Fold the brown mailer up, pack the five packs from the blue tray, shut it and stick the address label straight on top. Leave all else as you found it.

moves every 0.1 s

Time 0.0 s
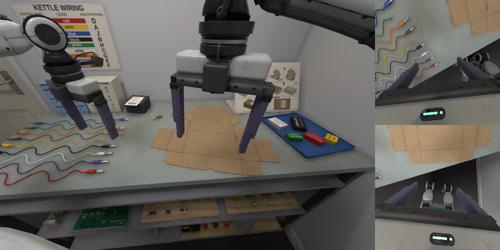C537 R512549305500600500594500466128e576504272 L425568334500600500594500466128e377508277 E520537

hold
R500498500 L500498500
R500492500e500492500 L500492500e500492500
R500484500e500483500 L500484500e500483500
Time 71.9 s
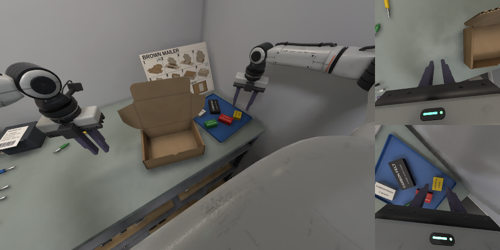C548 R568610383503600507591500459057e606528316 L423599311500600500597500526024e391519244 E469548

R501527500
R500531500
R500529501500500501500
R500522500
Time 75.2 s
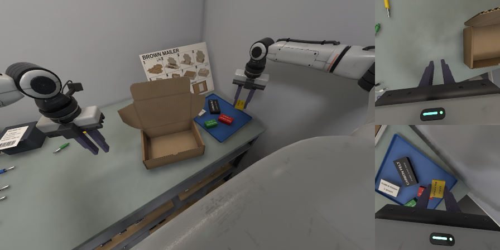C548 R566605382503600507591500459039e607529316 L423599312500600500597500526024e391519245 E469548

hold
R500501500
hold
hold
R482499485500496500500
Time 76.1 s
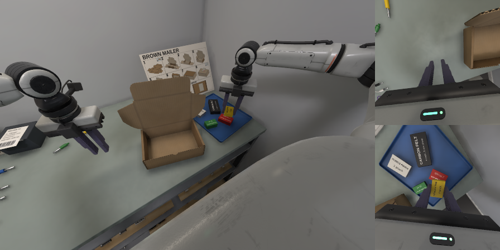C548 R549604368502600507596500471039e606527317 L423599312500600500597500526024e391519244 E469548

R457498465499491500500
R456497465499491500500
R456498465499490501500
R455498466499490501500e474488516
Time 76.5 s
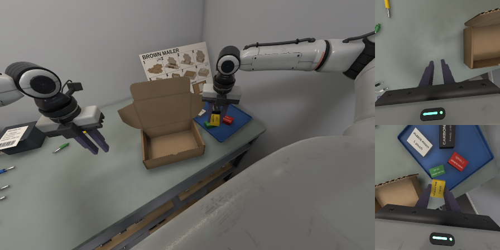C548 R527603350501600507599500487039e598524322 L423599312500600500597500526024e391519244 E469548

R454498467499491501500
R452497471500491501500
R450497475500491500500
R449498477499491500500e453488516
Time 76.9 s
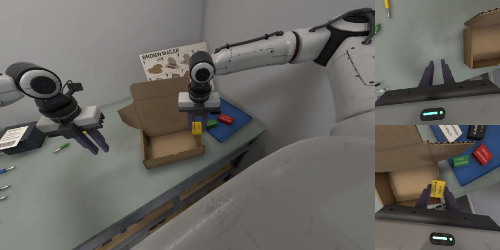C548 R506602338501600508600499501039e581519330 L423599312500600500597500526024e391519244 E469548

R449498478499491501500
R449497478500490501500
R449497477500490501500
R449498477500491501500e448495502
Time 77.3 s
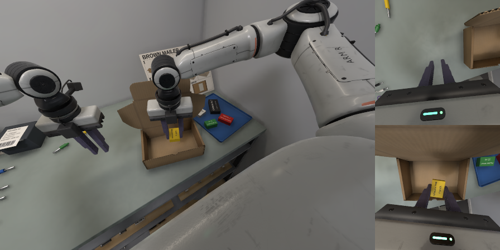C548 R484601328500600507599499515039e559516335 L423599312500600500597500526024e391519244 E469548

R451501479500491501500
R462516484500491501500
R475532489499491501500
R488537495
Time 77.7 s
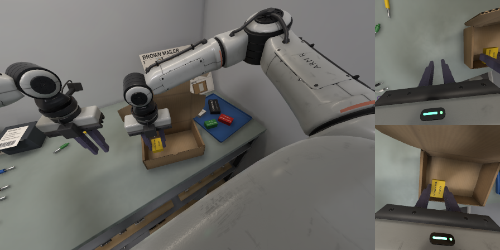C548 R469610321499600506596500528039e541519334 L423599312500600500597500526024e391519244 E469548

R497533499500498501500
R500530500e495513501
R501528500
R500522500
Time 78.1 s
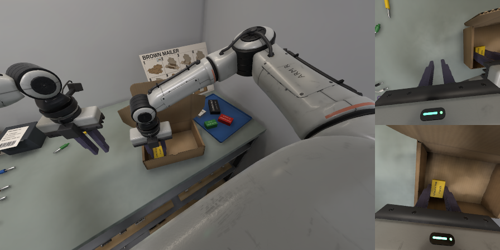C548 R469623321498600506596500528039e537526335 L423600312500600500597500526024e391519245 E469548

R500514501501500500509
hold
R500501500
hold
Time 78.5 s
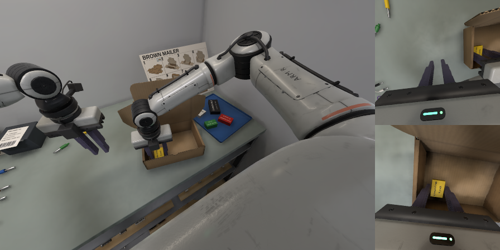C548 R469626322498600507596500528048e536528335 L423600312500600500597500526024e391519245 E469548

R501497500
R501477499
R501456499
R505448502499498500500e517472499
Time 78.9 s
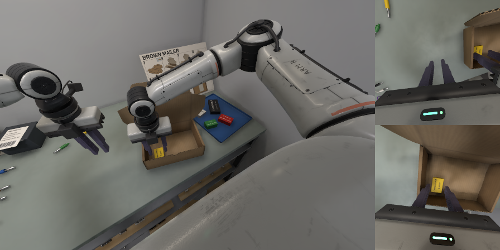C548 R469613321498600507596500529048e539524335 L423600312500600500597500526024e391519245 E469548

R513452507499495499500e523474499
R527467516499491499500e534483500
R539483525499488499513
R545493529499488499500
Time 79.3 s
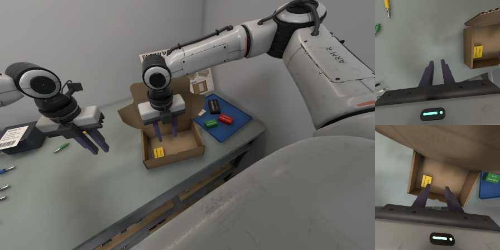C548 R482600329497600506591500542048e554516335 L423599312500600500597500526024e391519244 E469548

R546496530499488498500
R546496530499488498500
R546497530499487498500e544504491
R546499530499487499500e540505489
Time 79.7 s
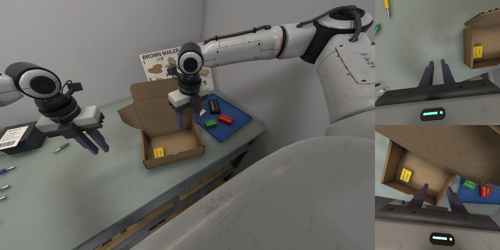C548 R502599343498600503581500559061e575518332 L423599312500600500597500526024e391519244 E469548

R545501529499488499500e537507488
R545505529499488498500
R545509529499488498500
R545511529499487499500
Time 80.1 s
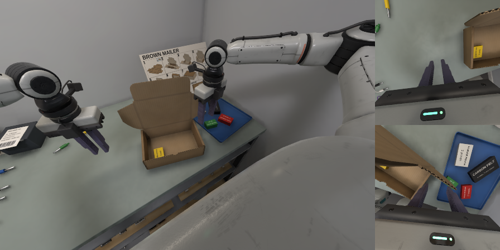C548 R522601355499600501569500572061e590523327 L423599312500600500597500526024e391519244 E469548

R545512530500487499500
R544513529500488499500
R544512529500489499500e514505491
R544512529500492499500e511502492
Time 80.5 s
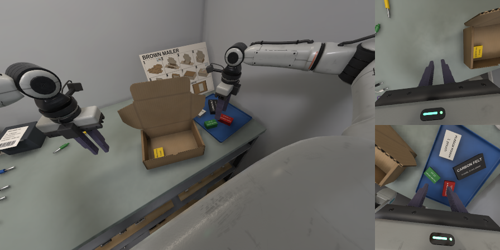C548 R542607368499600500555501583061e599527322 L423599312500600500597500526024e391519244 E469548

R542511527
R526507517
hold
hold
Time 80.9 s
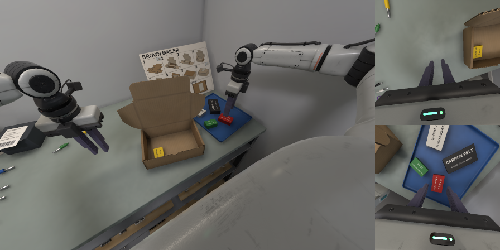C548 R551609374499600500554501584061e602528320 L423599312500600500597500526024e391519244 E469548

hold
R500500500
hold
R500507500
R500519500
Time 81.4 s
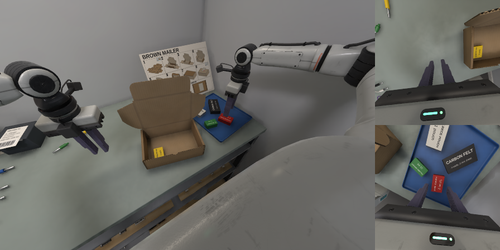C548 R551609374500600500554500584061e601528320 L423599312500600500597500526024e391519244 E469548

R501529500500501500500
R501531500
R500526500
R500518500
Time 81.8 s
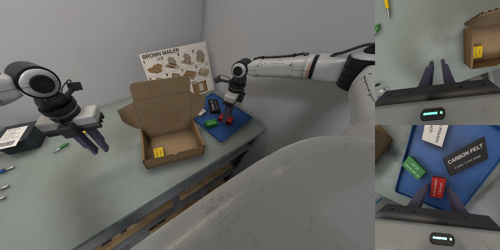C548 R551622374500600500555500584061e600531322 L423599312500600500597500526024e391519244 E469548

R500510500
R500504500
hold
hold
R500500500500500500497
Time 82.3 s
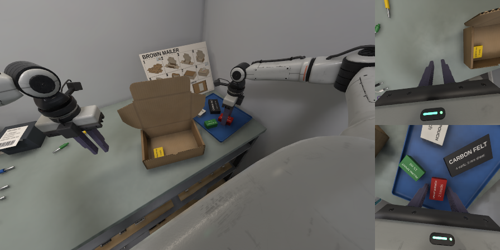C548 R551625374500600500555500584061e599532322 L423599312500600500597500526024e391519244 E469548

hold
hold
hold
R500500500500500500497
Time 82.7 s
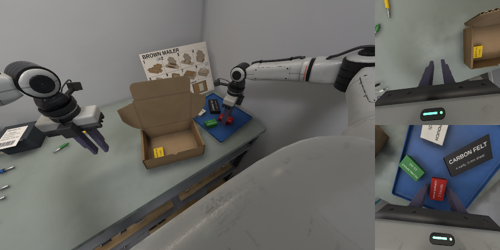C548 R551625374500600500555500584055e599532322 L423599312500600500597500526024e391519244 E469548

hold
R500500500500500500497
hold
R500500500500500500497
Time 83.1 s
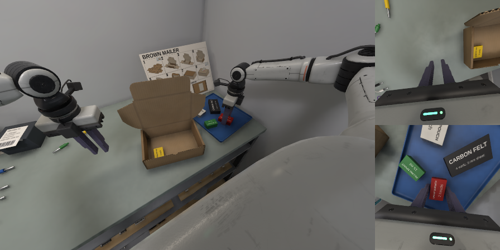C548 R551625374500600500555500584049e599532322 L423599312500600500597500526024e391519244 E469548

hold
R500500500500500500497
hold
R500500500500500500497
hold
R500500500500500500497
hold
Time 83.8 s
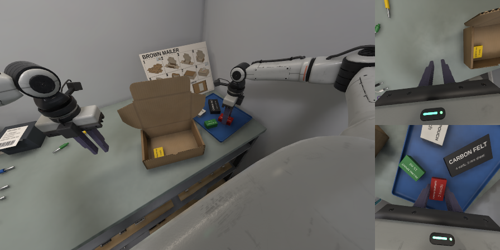C548 R551625374500600500555500584044e599532322 L423599312500600500597500526024e391519244 E469548

R500489500
R499470500
R496457499
R493454495e503487497
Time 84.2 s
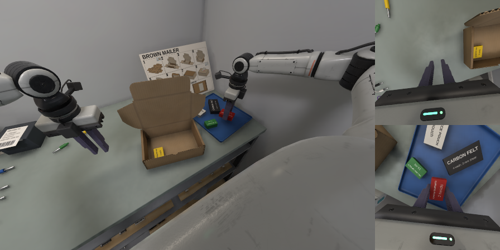C548 R550614374500600500555500584044e601530321 L423599312500600500597500526024e391519244 E469548

R493465495
R496484498
hold
hold
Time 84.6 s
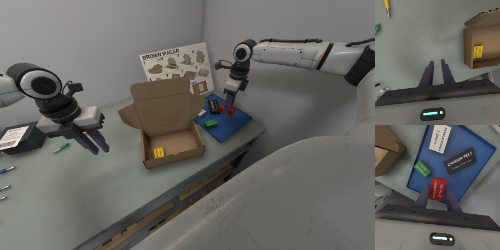C548 R549605373500600500555500584044e602528320 L423600312500600500597500526024e391519245 E469548

hold
R482498485500506500500
R464497470500513500500
R457496465500515499500
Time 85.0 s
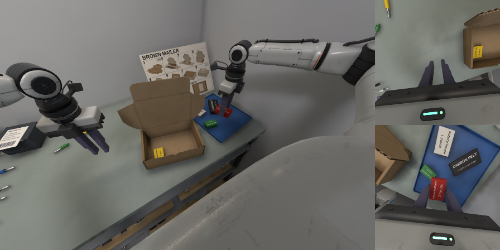C548 R541605367500600500562500578044e600527321 L423600312500600500597500526024e391519244 E469548

R458496465500516500500e484492510
R458496465499516500500
R458495465499516501500
R457495466500515501500
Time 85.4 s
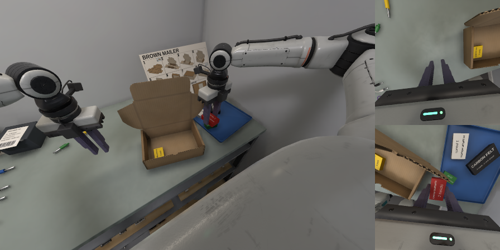C548 R522603351500600500579499561044e592524326 L423599312500600500597500526024e391519244 E469548

R458496466500515500500e469490514
R458496465499516500500e466488513
R460499466499516501500e467490511
R469515474500516501500
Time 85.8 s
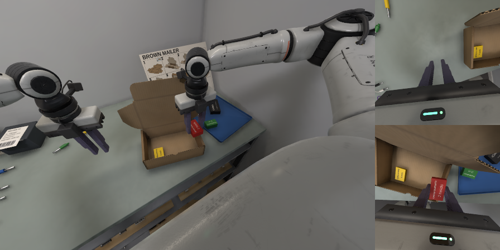C548 R504601336501600500591499541044e577519332 L423599312500600500597500526024e392519244 E469548

R479531483500514501500
R490537492499509501500
R497533498
R500530500
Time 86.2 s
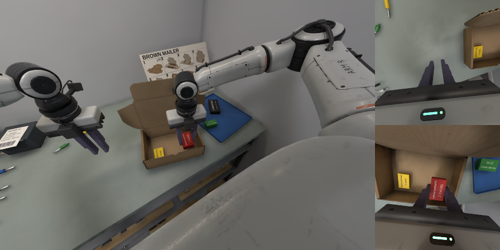C548 R499615332501600500596499528044e569525335 L423599312500600500597500526024e391519244 E469548

R500528501
R501522501
R501513500500500500509e497503501
R500506500
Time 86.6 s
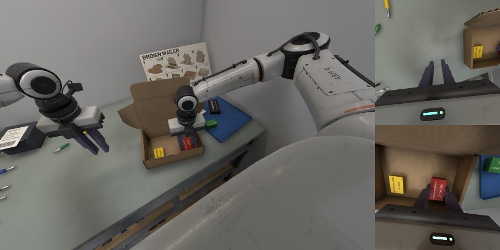C548 R499625332500600500596500528044e568529335 L423600312500600500597500526024e391519244 E469548

hold
hold
R500496500500498500500
R500482499501492501500
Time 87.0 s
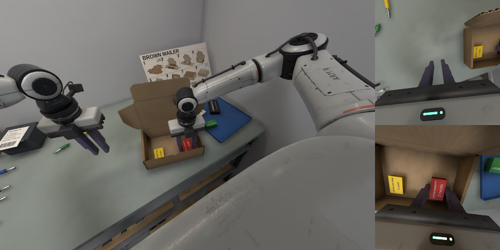C548 R499626332500600500596500529053e568529336 L423600312500600500597500526024e391519244 E469548

R500466499501485501500
R501459499501481501500
R503459498500481501500
R508460497500481501500e517483492
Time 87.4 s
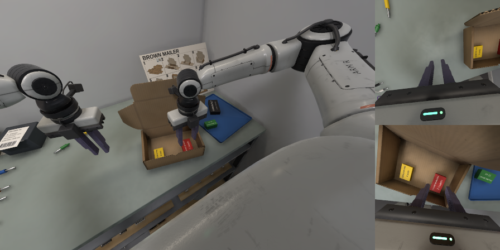C548 R499609331498600501585501552053e573523334 L423600312500600500597500526024e391519245 E469548

R514462496500481501500e522485490
R522467494500481501500e528492488
R528471493500481501500e534495485
R532474493501481500500e535499483
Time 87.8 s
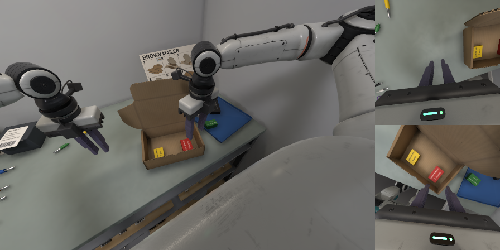C548 R508594329495600501566503575053e586518328 L423599312500600500597500526024e391519244 E469548

R532475494501481500500
R532478498500481500500
R532484505500481500500
R524500517500481501500
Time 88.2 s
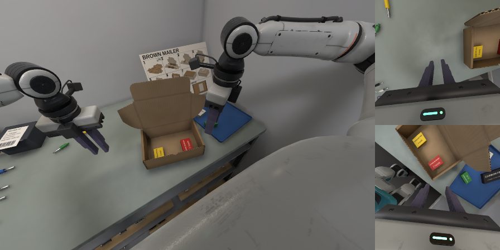C548 R522584328494600501542502591053e601521320 L423599312500600500597500526024e391519244 E469548

R513515529500481501500
R507523534500481500500
R505525535501481500500
R505525534502481501500
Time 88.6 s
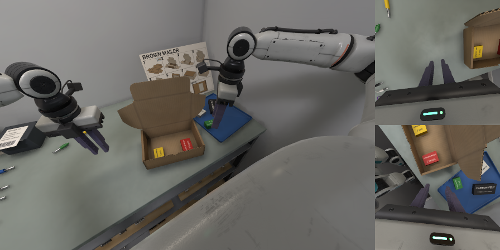C548 R526592342492600498514503599053e603525319 L423599312500600500597500526024e391519244 E469548

R505525534502481501500
R504524534502481501500e491500507
R503524534501481502500e490502508
R503524534502481502500e488503509
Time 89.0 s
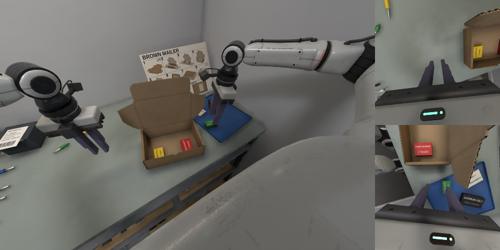C548 R528603357491600497485502599053e599527322 L423599312500600500597500526024e391519244 E469548

R504523532502482501500e488506509
R503514520502489501500e493503505
R500505507501496501500e497500502
hold
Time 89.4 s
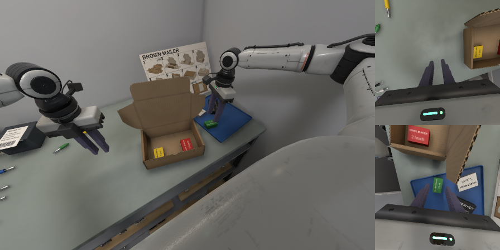C548 R530610365490599496468500595053e596528324 L423599312500600500597500526024e391519244 E469548

hold
hold
hold
R501512500
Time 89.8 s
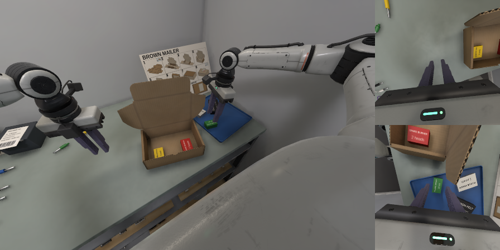C548 R529610365490599497468500595053e596528324 L423599312500600500597500526024e391519244 E469548

R501524500
R500530500
R500528501
R500521500
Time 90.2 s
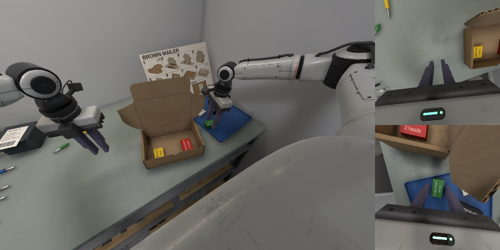C548 R530622365490599497468500595053e594531326 L423599312500600500597500526024e391519244 E469548

R500513500
R500506500
R500502500
hold
R500500500500500500497
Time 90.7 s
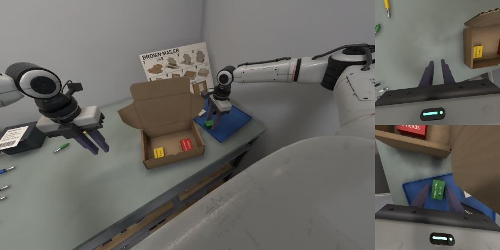C548 R530625365490599497468500595053e594532326 L423599312500600500597500526024e391519244 E469548

hold
hold
hold
R500500500500500500497
hold
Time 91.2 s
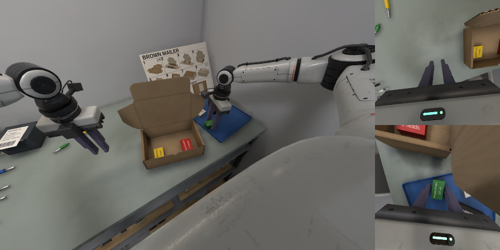C548 R530625365490599497468500595047e594532326 L423599312500600500597500526024e391519244 E469548

R500500500500500500497
hold
R500500500500500500497
hold
